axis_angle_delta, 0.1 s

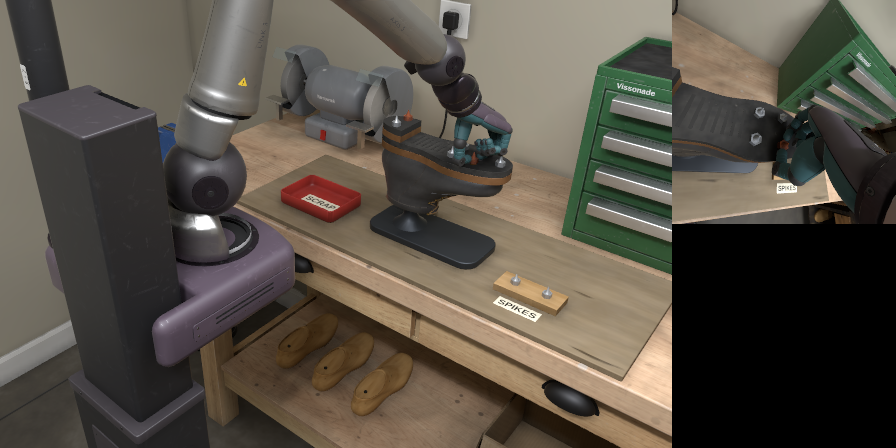R 520 -173 215, -1 0 -100, 94 -34 -1, 7, tips 18 31 107, 18 62 108, 7 43 74, -10 40 66, -22 39 60. Base. Camera -453 -669 727, 66 55 -51, 65 -76 1

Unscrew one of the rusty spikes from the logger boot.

position: 0.0 0.0 0.0; gripper: 0.2; thumb: 0.0 0.2 0.0; index: 0.1 -0.5 0.0; middle: 0.0 0.0 0.0; ring: 0.0 0.0 -0.1; little: 0.0 0.0 0.0
